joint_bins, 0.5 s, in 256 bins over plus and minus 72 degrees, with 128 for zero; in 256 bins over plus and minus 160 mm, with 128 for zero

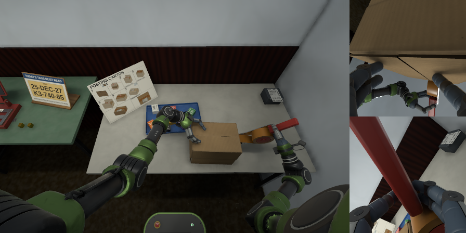R joints 55 8 65 117 -89 30, 540 -510 290, 99 0 -12, -9 -58 -81, 17, tips 0 -16 145, 12 14 147, -12 22 148. L joints -19 27 53 -119 55 -12, 548 -144 212, -44 -70 -57, 88 -47 -10, 78, tips 0 48 146, 12 -47 147, -12 -47 146. Torso joints 784. Base. Head 0 55. Camera 104 -3 1019, 57 0 -82, 0 -100 0

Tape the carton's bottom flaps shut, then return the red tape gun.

127 123 144 127 134 136 6 128 128 128 128 128 128 128 128 128 128 128 128 128 128 128 174 128 128 128 128 127 128 128 128 128 128 128 128 128 128 128
